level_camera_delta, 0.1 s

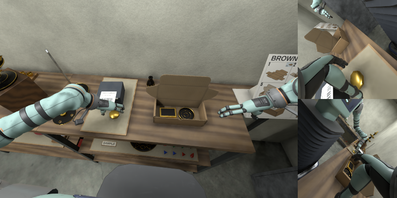R 330 435 228, -14 99 0, -99 -14 2, 81, tips 13 -31 89, 18 110 90, 3 111 91. L -175 524 306, -5 98 20, -98 -1 -19, 78, tips 13 5 105, 18 -85 105, 3 -86 105. Base. Head 6 50. Camera 576, -1 81 59, 100 1 0

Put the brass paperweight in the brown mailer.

R500500500500500500500t500500500i500500500m500500500 L501515505501498500493t500497500i500504500m500504500 B500500500
